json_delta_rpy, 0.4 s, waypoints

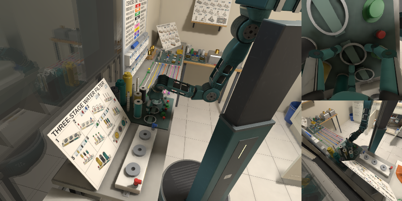R 272 310 15, 0 0 -100, -100 -6 0, 69, tips 0 -38 152, 39 23 152, -38 22 152. Base. Camera -564 664 697, 77 -30 -56, -31 -95 9

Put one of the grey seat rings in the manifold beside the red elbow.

{"arm": {"position": {"x": -15.1, "y": 7.6, "z": 64.6}, "rotation": {"roll": -0.1, "pitch": 0.0, "yaw": 4.5}, "grip": 0.36, "thumb": {"thumb_x": 0.0, "thumb_y": 4.4, "thumb_z": -1.4}, "index": {"index_x": -7.5, "index_y": -3.7, "index_z": -0.8}, "middle": {"middle_x": 7.5, "middle_y": -3.7, "middle_z": -0.8}}, "base": {"forward": 0.3, "left": 0.0, "turn_left": 0.0}}
